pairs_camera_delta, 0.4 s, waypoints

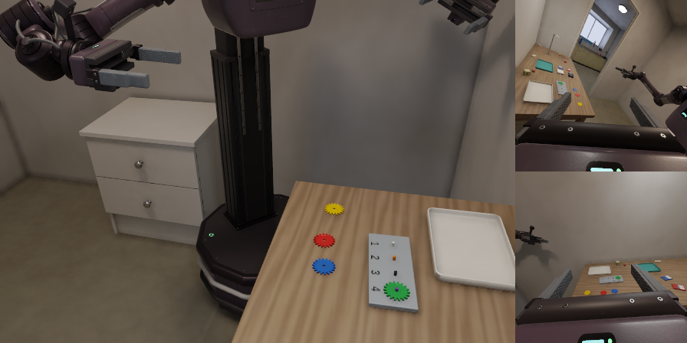R -158 -165 675, 97 15 -19, -24 51 -83, 110. L 415 -347 931, -71 44 -54, -67 -66 34, 110. Camera 517, -4 -86 -51

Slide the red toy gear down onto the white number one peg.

R: position x=+16 y=+12 z=+3 rotation rx=+2.2 ry=+0.4 rz=+3.1 grip=-40
